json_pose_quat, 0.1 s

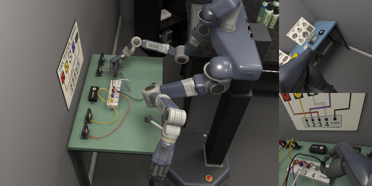R 596 -121 101, 3 70 -71, 100 -3 1, 4, tips 15 33 124, 16 59 126, 7 45 63, -10 43 56, -22 41 51. L 327 556 256, 0 -1 -100, -37 -93 1, 96, tips 15 12 123, 21 -106 124, 4 -106 125, -13 -107 122, -28 -104 102. Base. Camera 367 1136 1358, 4 -66 -75, -100 -7 0
{"right": {"position": [0.596, -0.121, 0.101], "rotation": [0.261, -0.661, -0.647, -0.276], "gripper": 0.004, "thumb": [0.015, 0.033, 0.124], "index": [0.016, 0.059, 0.126], "middle": [0.007, 0.045, 0.063], "ring": [-0.010, 0.043, 0.056], "little": [-0.022, 0.041, 0.051]}, "left": {"position": [0.327, 0.556, 0.256], "rotation": [0.003, 0.982, -0.187, -0.001], "gripper": 0.096, "thumb": [0.015, 0.012, 0.123], "index": [0.021, -0.106, 0.124], "middle": [0.004, -0.106, 0.125], "ring": [-0.013, -0.107, 0.122], "little": [-0.028, -0.104, 0.102]}, "base": [0.000, 0.000, 0.000]}

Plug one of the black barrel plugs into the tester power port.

{"right": {"position": [0.598, -0.120, 0.082], "rotation": [0.262, -0.661, -0.646, -0.277], "gripper": 0.000, "thumb": [0.017, 0.046, 0.120], "index": [0.018, 0.045, 0.121], "ring": [-0.010, 0.044, 0.055], "little": [-0.021, 0.041, 0.052]}, "left": {"position": [0.326, 0.556, 0.256]}}
